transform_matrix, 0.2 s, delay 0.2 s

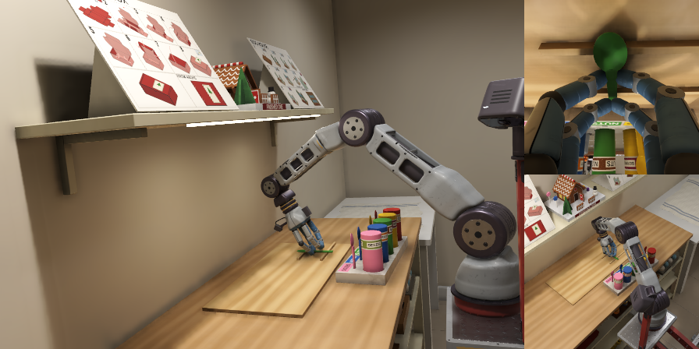R 812 -196 36, -49 0 -87, 1 -100 0, 7, tips 18 -11 146, 18 12 146, -18 5 145, -18 -6 145. Base. Camera 376 1289 467, 37 -92 -11, -93 -37 -9
matrix: 0.869 0.007 -0.495 0.812 0.007 -1.000 -0.001 -0.196 -0.495 -0.003 -0.869 0.036; gripper: 0.007; thumb: 0.018 -0.011 0.146; index: 0.018 0.012 0.146; middle: -0.018 0.005 0.145; ring: -0.018 -0.006 0.145
base: 0.000 0.000 0.000

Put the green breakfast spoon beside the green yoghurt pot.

matrix: 0.846 0.243 -0.474 0.792 0.323 -0.941 0.095 -0.194 -0.424 -0.234 -0.875 0.066; gripper: 0.000; thumb: 0.018 0.000 0.142; index: 0.018 -0.003 0.140; middle: -0.018 -0.008 0.139; ring: -0.018 0.006 0.139
